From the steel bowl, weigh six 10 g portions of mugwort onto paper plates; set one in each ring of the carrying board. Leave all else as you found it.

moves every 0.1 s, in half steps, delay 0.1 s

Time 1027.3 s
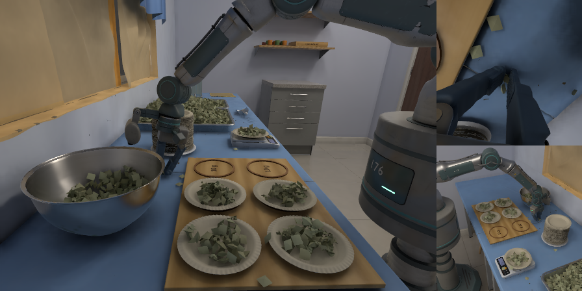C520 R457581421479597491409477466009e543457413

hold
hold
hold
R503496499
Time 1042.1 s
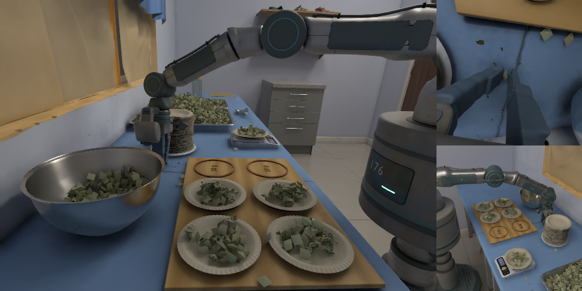C520 R454580432498599483485483403012e541481421

R504470497
R504468497
R504468497
R504478497
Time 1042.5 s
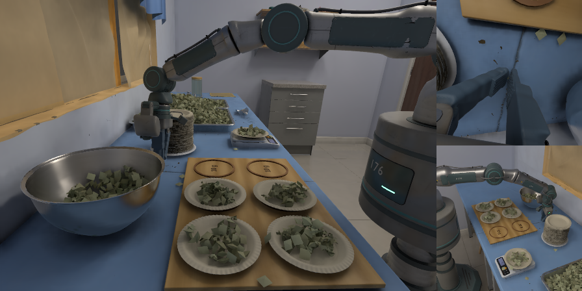C520 R454576432498598483485483403004e541477421

hold
hold
hold
hold
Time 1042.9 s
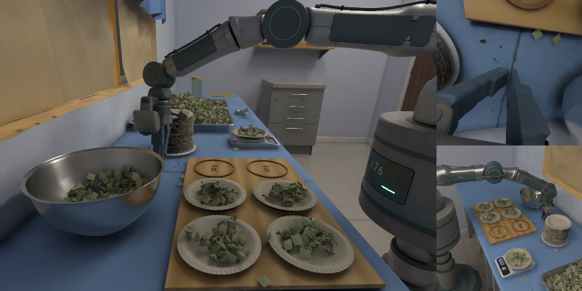C520 R454573432498598483485483403004e542475421

hold
R524498474498492500500
R547498448496486501500
R561498431494480501500
R561498431492480501500
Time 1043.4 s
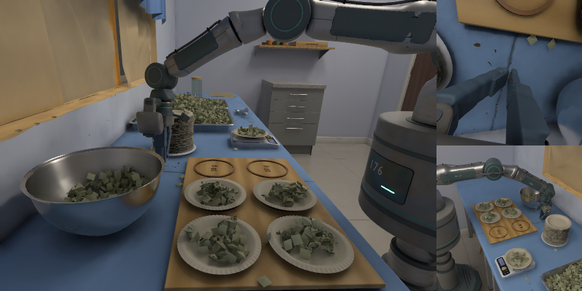C520 R458574428499598481490481402004e542468419

R559500433492480501500
R554502438494482500500
R536518458496488500500
R517532482498496498508
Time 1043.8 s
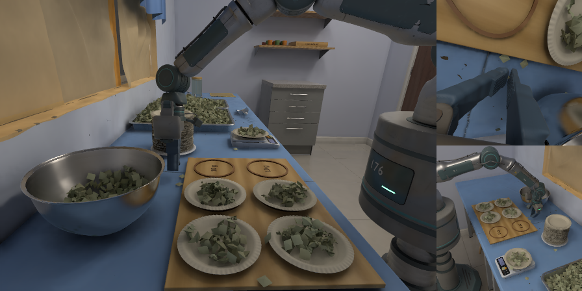C520 R469574415501597477503477403004e544455414

R504528496500500498500
R502510494504500500521
R502496490508500502500
R503494486508500500500
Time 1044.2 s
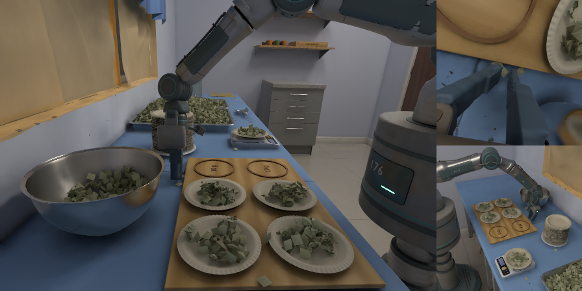C520 R471579413502597477505477403025e543457413

R502498490506500500500
R502498494502500500524
R503490486
R503484476496500500534
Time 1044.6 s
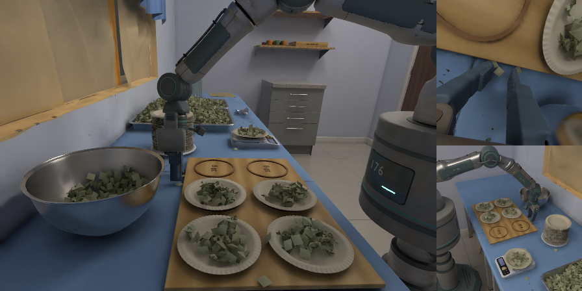C520 R471579411501598481505481402041e543455411

R504486466494500500500
R504494466494500500526
R504496468
R503496474
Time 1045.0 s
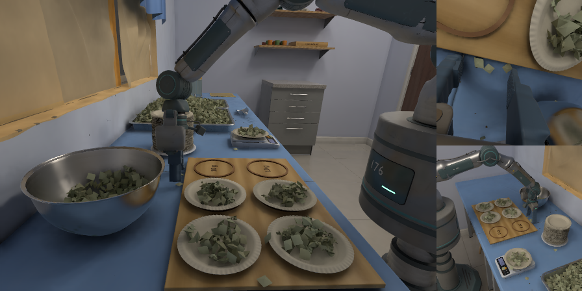C520 R472577405502598478505478403088e543454409

R503496484
R502498492
hold
hold
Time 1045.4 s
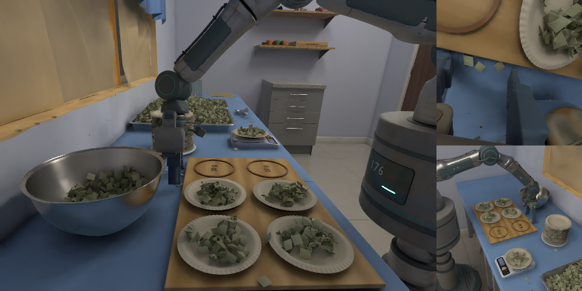C520 R472577402502597478505478403090e543453407

hold
R502510500502500500500
R500520502504500500500
R499518512
R499508526502500500488
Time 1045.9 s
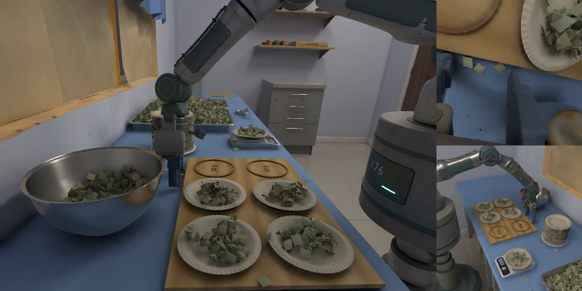C520 R472579402502598478505478403090e543455407

R500504534506500500500
R500502534508500498470
R502498532510502499500
R500494528508502500460
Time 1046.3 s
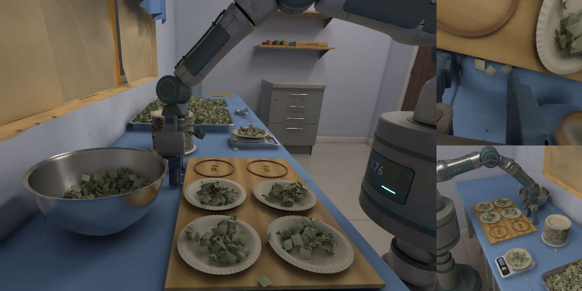C520 R471581407501598481506481402090e543456409

R501492520508500502460
R501496514508500500460
R502498508506500500475
hold
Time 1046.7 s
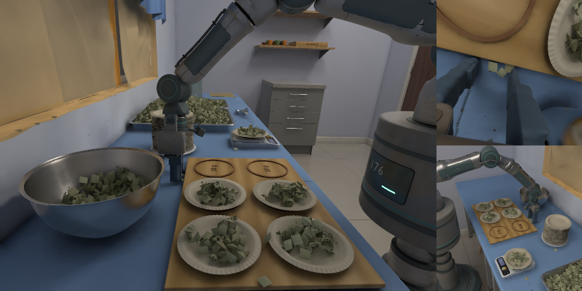C520 R471580412501599486505486401050e543456410

hold
hold
hold
hold
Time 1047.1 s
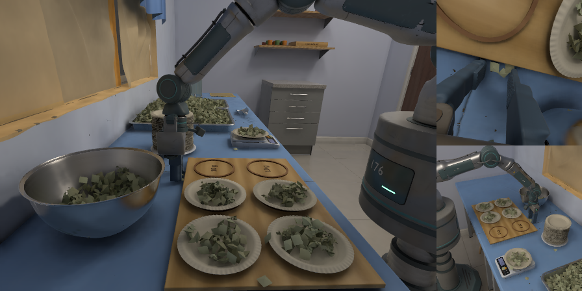C520 R471580413501599487505487401044e543456410

hold
hold
R506498500502500500492
R510500502502500500482
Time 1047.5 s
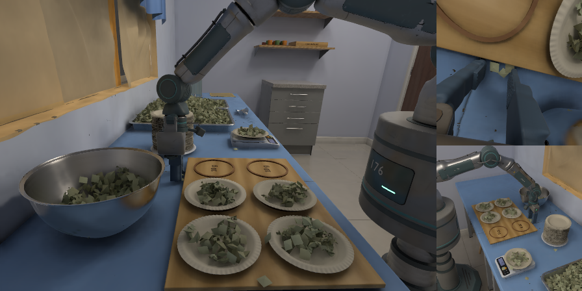C520 R471580413501599487505487401044e543456410

R510498504500500500500
R506498506496500500480
R502496506492500500500
R502498504490500500500
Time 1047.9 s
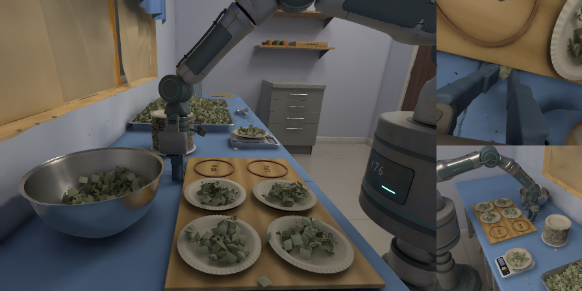C520 R472581414501599486505486401020e543455411

hold
hold
hold
hold
hold
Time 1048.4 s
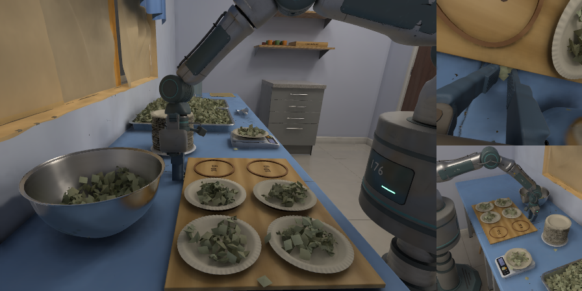C520 R472581414501598482505482402020e543456413

hold
R502498502490500500494
R502498502482500499500
hold
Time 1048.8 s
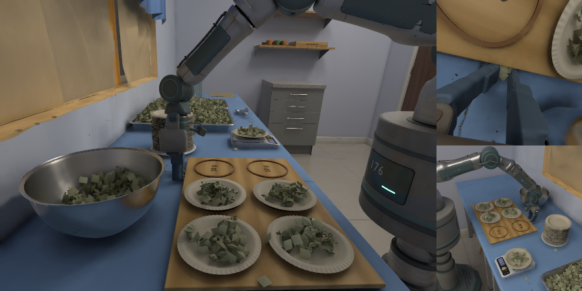C520 R472581414501598481505481402020e543457413

hold
hold
hold
hold
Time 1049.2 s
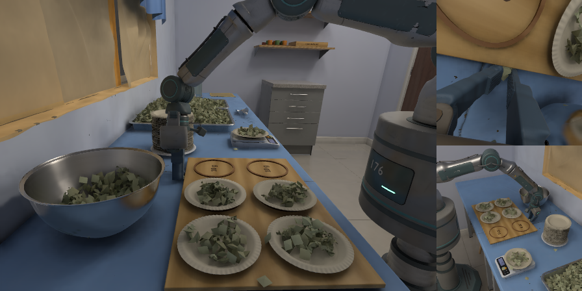C520 R472581415502597475505474403014e543458416

hold
hold
hold
hold
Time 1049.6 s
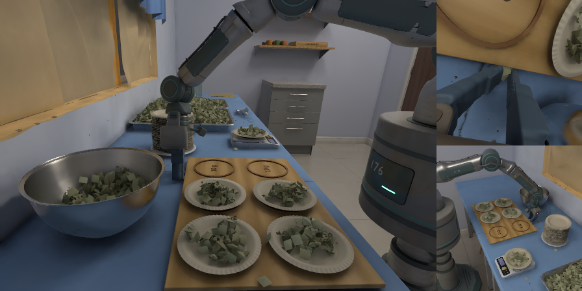C520 R472581415502597475505475403014e543458416

hold
hold
R502498500492500500496
R502498502484500499500
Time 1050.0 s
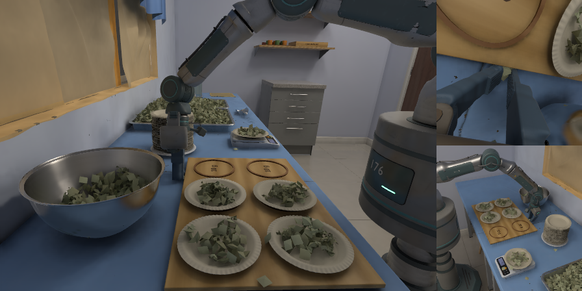C520 R472581415502597475505475403014e543458416

hold
hold
hold
R502496498
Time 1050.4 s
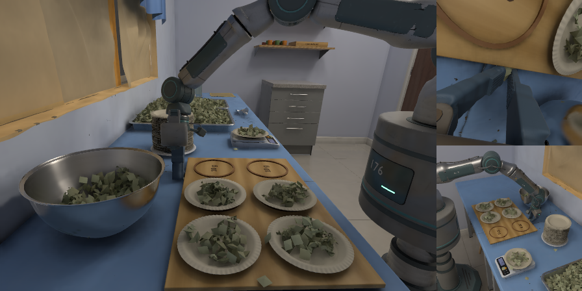C520 R472581416502595468505468405009e543461419

hold
hold
hold
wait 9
R502492498
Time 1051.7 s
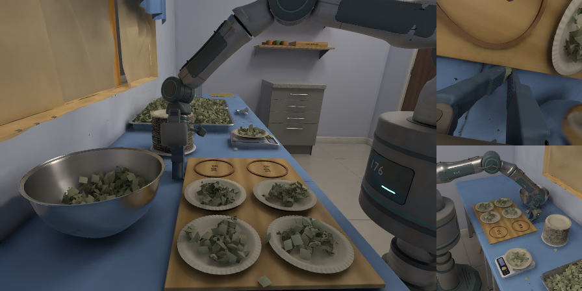C520 R472581415502595468505468405009e543461419

R500488498
R498480498
R498476498
R496470498
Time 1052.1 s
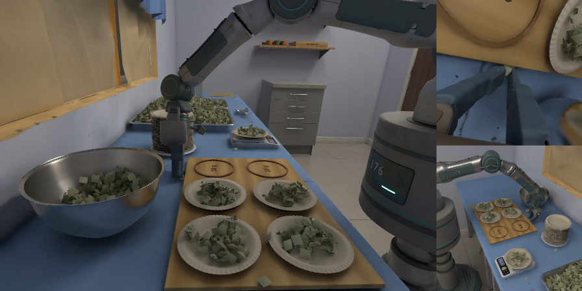C520 R471579415502595468505468405009e544460418

R496470498
hold
R500490498
hold
